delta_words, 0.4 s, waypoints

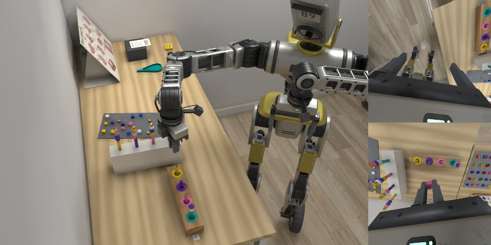R -50 827 751, 1 100 1, 52 1 -85, 14. L 317 773 764, 0 100 0, -96 0 28, 110. Base. Camera 1113, -1 69 72, 100 2 0

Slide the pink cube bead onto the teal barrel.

R right 43 down 44 near 95 tipnear 1 cw 9 close 4 L right 0 tipaway 0 B500500500
